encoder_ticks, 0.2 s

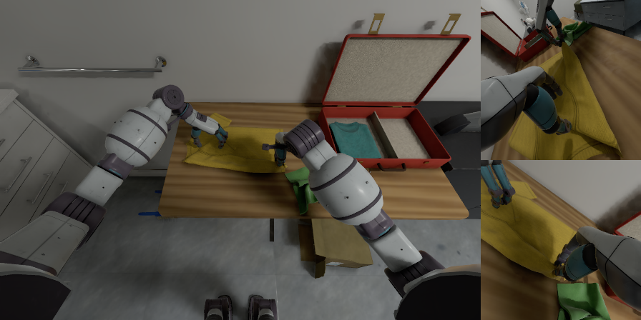R joints 22 30 -29 119 14 -89 40, 554 -153 68, -12 1 -99, 99 -5 -12, 0, tips 21 48 154, 31 65 155, 6 61 154. L joints 41 28 -33 85 72 -83 -63, 651 132 46, 0 0 -100, -1 100 0, 69, tips 21 -13 154, 30 -103 155, 6 -103 155. Torso joints 560. Base. Head 0 56. Camera 111 0 728, 56 0 -83, 0 -100 0
2295,2384,1714,3402,2211,1030,2504,0,21,48,154,31,65,155,6,61,154,2517,2368,1674,3012,2869,1109,1333,69,21,-13,154,30,-103,155,6,-103,155,560,0,0,2048,2049,2687

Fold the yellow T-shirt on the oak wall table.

2333,2366,1719,3348,2260,992,2483,0,26,85,137,28,40,143,7,50,148,2514,2367,1672,3017,2868,1109,1332,69,21,-14,154,30,-102,155,6,-103,155,560,0,0,2048,2050,2687
